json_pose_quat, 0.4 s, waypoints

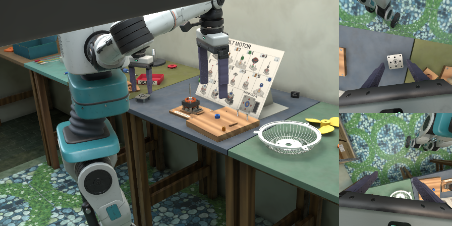R 331 -386 319, 0 0 -100, 0 100 0, 128. L 299 407 55, 0 0 -100, -65 76 0, 80. Base. Camera -156 -1532 771, 27 88 -39, 95 -31 -6
{"right": {"position": [0.331, -0.386, 0.319], "rotation": [0.000, -0.001, 1.000, 0.000], "gripper": 0.128}, "left": {"position": [0.299, 0.407, 0.055], "rotation": [0.002, 0.347, -0.938, 0.002], "gripper": 0.080}, "base": [0.000, 0.000, 0.000]}

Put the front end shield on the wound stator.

{"right": {"position": [0.330, -0.386, 0.319]}, "left": {"position": [0.300, 0.405, 0.027], "rotation": [0.001, 0.347, -0.938, 0.001]}}
